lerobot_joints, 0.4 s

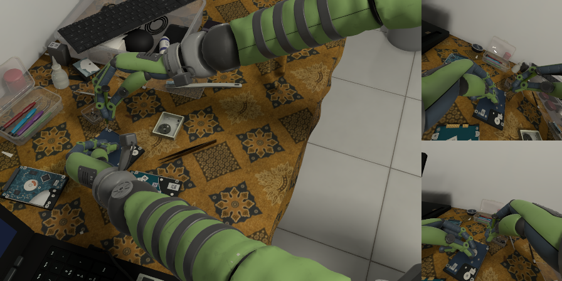R joints -27 68 -31 63 -43 -14 77, 928 12 801, 39 43 -81, 92 -9 39, 0, tips 14 38 146, 23 46 143, 5 53 145. L joints 10 67 21 63 52 5 -32, 914 59 759, 23 -79 -57, -95 -30 4, 0, tips 15 -32 146, 21 -51 144, -1 -33 81. Torso joints 312. Camera 531 488 1453, 24 -58 -78, -92 -38 0
{"right_j1.pos": -26.7, "right_j2.pos": 68.1, "right_j3.pos": -31.5, "right_j4.pos": 63.3, "right_j5.pos": -43.4, "right_j6.pos": -13.7, "right_j7.pos": 76.8, "right_grip.pos": 0, "right_thumb_x.pos": 14.2, "right_thumb_y.pos": 38.1, "right_thumb_z.pos": 145.6, "right_index_x.pos": 23.0, "right_index_y.pos": 46.2, "right_index_z.pos": 142.9, "right_middle_x.pos": 5.4, "right_middle_y.pos": 53.0, "right_middle_z.pos": 144.6, "left_j1.pos": 10.2, "left_j2.pos": 67.1, "left_j3.pos": 20.7, "left_j4.pos": 62.5, "left_j5.pos": 51.8, "left_j6.pos": 5.3, "left_j7.pos": -31.8, "left_grip.pos": 0, "left_thumb_x.pos": 14.9, "left_thumb_y.pos": -32.3, "left_thumb_z.pos": 145.9, "left_index_x.pos": 21.3, "left_index_y.pos": -50.7, "left_index_z.pos": 144.2, "left_middle_x.pos": -0.7, "left_middle_y.pos": -33.0, "left_middle_z.pos": 80.7, "t1.pos": 312.1}

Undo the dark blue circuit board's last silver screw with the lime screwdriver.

{"right_j1.pos": -45.0, "right_j2.pos": 82.6, "right_j3.pos": -62.4, "right_j4.pos": 62.7, "right_j5.pos": -4.8, "right_j6.pos": 1.8, "right_j7.pos": 83.9, "right_grip.pos": 0, "right_thumb_x.pos": 16.7, "right_thumb_y.pos": 56.9, "right_thumb_z.pos": 142.7, "right_index_x.pos": 21.0, "right_index_y.pos": 39.4, "right_index_z.pos": 139.8, "right_middle_x.pos": 5.2, "right_middle_y.pos": 37.7, "right_middle_z.pos": 136.6, "left_j1.pos": 10.4, "left_j2.pos": 67.4, "left_j3.pos": 21.0, "left_j4.pos": 62.5, "left_j5.pos": 51.6, "left_j6.pos": 4.9, "left_j7.pos": -32.2, "left_grip.pos": 0, "left_thumb_x.pos": 11.7, "left_thumb_y.pos": -31.0, "left_thumb_z.pos": 145.1, "left_index_x.pos": 21.0, "left_index_y.pos": -50.6, "left_index_z.pos": 144.2, "left_middle_x.pos": -0.5, "left_middle_y.pos": -33.1, "left_middle_z.pos": 80.9, "t1.pos": 311.9}
